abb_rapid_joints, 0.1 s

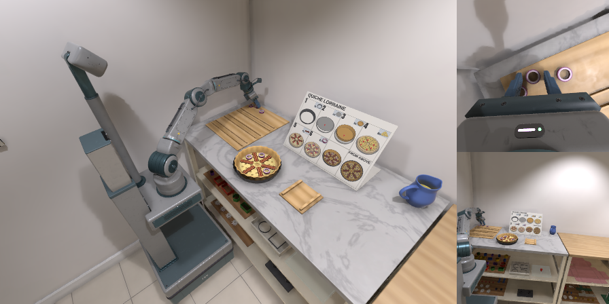R joints -28 57 -33 48 15 58 28, 806 150 33, 40 -14 -90, -34 -94 0, 45. Torso joints 377. Base. Camera -109 -882 820, 40 64 -65, 80 -60 -10
MoveAbsJ [-27.8,57.1,-32.5,47.5,15.4,58.2,28.0], vmax, fine, tool0;
g_MoveTo 44.8;
Set_torso [376.8];
Set_base [0.0,0.0,0.0];

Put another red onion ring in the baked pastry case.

MoveAbsJ [-27.3,58.1,-32.3,46.9,15.6,57.7,28.0], vmax, fine, tool0;
Set_base [0.1,0.0,0.0];
